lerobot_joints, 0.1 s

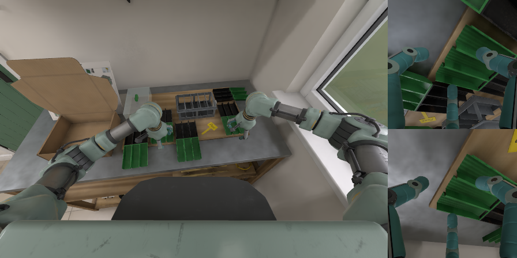R joints 65 42 -85 93 87 -85 71, 541 -238 60, 18 2 -98, 97 14 18, 75, tips 0 -46 147, 39 23 147, -39 23 147. L joints 43 31 -57 106 84 -121 -13, 486 167 60, 19 2 -98, 36 93 9, 75, tips 0 46 147, 39 -23 147, -39 -23 147. Torso joints 473. Base. Head 0 54. Camera 100 0 679, 58 0 -81, 0 -100 0
{"right_j1.pos": 64.5, "right_j2.pos": 42.2, "right_j3.pos": -84.7, "right_j4.pos": 93.2, "right_j5.pos": 87.0, "right_j6.pos": -85.2, "right_j7.pos": 70.7, "right_grip.pos": 53, "right_thumb_x.pos": 0.0, "right_thumb_y.pos": -45.6, "right_thumb_z.pos": 146.5, "right_index_x.pos": 39.3, "right_index_y.pos": 22.5, "right_index_z.pos": 146.8, "right_middle_x.pos": -39.3, "right_middle_y.pos": 22.5, "right_middle_z.pos": 146.8, "left_j1.pos": 42.7, "left_j2.pos": 31.1, "left_j3.pos": -57.0, "left_j4.pos": 106.0, "left_j5.pos": 83.8, "left_j6.pos": -121.1, "left_j7.pos": -13.4, "left_grip.pos": 53, "left_thumb_x.pos": 0.0, "left_thumb_y.pos": 46.0, "left_thumb_z.pos": 146.8, "left_index_x.pos": 39.4, "left_index_y.pos": -22.7, "left_index_z.pos": 146.6, "left_middle_x.pos": -39.4, "left_middle_y.pos": -22.7, "left_middle_z.pos": 146.6, "t1.pos": 472.9, "forward.pos": 0.0, "left.pos": 0.0, "turn_left.pos": 0.0, "pan.pos": 0.1, "tilt.pos": 54.1}

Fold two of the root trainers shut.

{"right_j1.pos": 64.5, "right_j2.pos": 42.1, "right_j3.pos": -84.8, "right_j4.pos": 93.1, "right_j5.pos": 87.6, "right_j6.pos": -85.4, "right_j7.pos": 70.6, "right_grip.pos": 53, "right_thumb_x.pos": 0.0, "right_thumb_y.pos": -45.4, "right_thumb_z.pos": 146.5, "right_index_x.pos": 39.0, "right_index_y.pos": 23.0, "right_index_z.pos": 146.8, "right_middle_x.pos": -39.0, "right_middle_y.pos": 23.1, "right_middle_z.pos": 146.8, "left_j1.pos": 43.0, "left_j2.pos": 31.1, "left_j3.pos": -57.5, "left_j4.pos": 105.8, "left_j5.pos": 85.0, "left_j6.pos": -121.6, "left_j7.pos": -13.2, "left_grip.pos": 53, "left_thumb_x.pos": 0.0, "left_thumb_y.pos": 45.8, "left_thumb_z.pos": 146.8, "left_index_x.pos": 39.3, "left_index_y.pos": -23.0, "left_index_z.pos": 146.8, "left_middle_x.pos": -39.3, "left_middle_y.pos": -23.0, "left_middle_z.pos": 146.8, "t1.pos": 473.0, "forward.pos": 0.0, "left.pos": 0.0, "turn_left.pos": 0.0, "pan.pos": 0.1, "tilt.pos": 54.0}
